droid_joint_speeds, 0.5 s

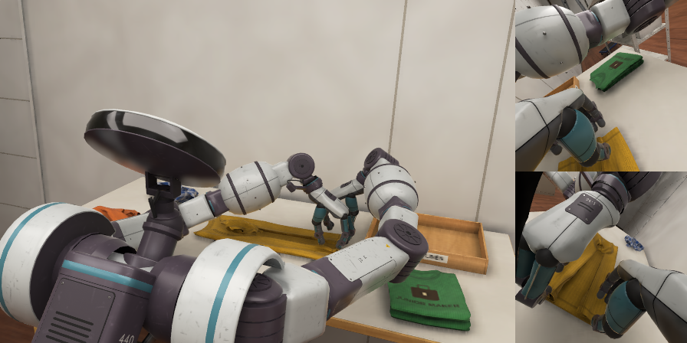R joints 121 25 -62 48 103 -91 -69, 947 -164 860, 0 0 -100, -5 100 0, 34, tips 22 30 153, 30 85 154, 6 85 154. L joints 112 10 -57 75 84 -80 -29, 820 -172 861, 0 0 -100, -6 100 0, 34, tips 21 -31 153, 30 -85 155, 6 -85 154. Torso joints 233. Base. Camera -482 -473 1487, 88 37 -30, 40 -92 3

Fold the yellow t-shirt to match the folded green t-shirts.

[-0.02, -0.01, 0.00, -0.02, 0.00, 0.00, -0.04, 0.71, 0.000, 0.000, 0.000, 0.000, 0.000, 0.000, 0.000, 0.000, 0.000, -0.02, -0.01, -0.01, -0.02, -0.01, 0.01, -0.03, 0.71, 0.000, 0.000, 0.000, 0.000, 0.000, 0.000, 0.000, 0.000, 0.000, 0.000, 0.000, 0.000, 0.000]
